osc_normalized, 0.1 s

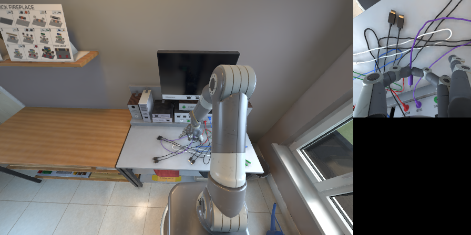R 520 5 118, 4 -1 -100, 53 85 1, 0, tips 0 -14 158, 30 99 175, 0 7 160, -30 95 176. Base. Camera 19 154 921, 68 -3 -74, -4 -100 0

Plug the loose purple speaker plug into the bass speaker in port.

[0.000, -0.140, 0.036, -0.003, -0.011, -0.010, 1.00, 0.000, 0.000, 0.000, 0.000, 0.000, 0.000, 0.000, 0.000, 0.000, 0.000, 0.000, 0.000, 0.000, 0.000, 0.000]
